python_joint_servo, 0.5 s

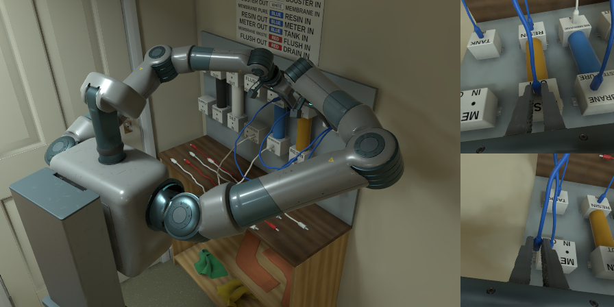R joints 138 56 -109 117 -95 87 -107, 613 -355 473, 61 -17 -78, 27 96 0, 15. L joints 116 -1 -93 76 -99 74 -116, 725 -165 443, 61 -18 -77, 28 96 0, 14. Torso joints 708. Base. Camera -459 -746 1042, 69 50 -52, 58 -81 -2
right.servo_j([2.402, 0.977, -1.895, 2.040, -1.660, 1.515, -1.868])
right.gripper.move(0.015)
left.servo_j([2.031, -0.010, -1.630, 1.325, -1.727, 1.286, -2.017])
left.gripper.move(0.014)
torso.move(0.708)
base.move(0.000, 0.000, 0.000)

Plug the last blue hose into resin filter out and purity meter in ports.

right.servo_j([2.399, 0.977, -1.896, 2.035, -1.661, 1.512, -1.871])
right.gripper.move(0.000)
left.servo_j([2.020, -0.022, -1.635, 1.285, -1.741, 1.267, -2.039])
left.gripper.move(0.000)
